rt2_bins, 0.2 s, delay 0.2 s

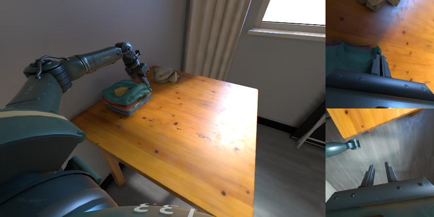R 423 -212 914, 0 1 -100, 100 -1 0, 30. L 583 500 851, 41 -15 -90, 6 -98 19, 3. Base. Head 35 40. Camera 99 49 1220, 63 44 -64, 57 -82 0

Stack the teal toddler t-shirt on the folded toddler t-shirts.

0 128 128 128 128 128 128 185 129 133 125 128 128 128 247 128 128 128 128 128
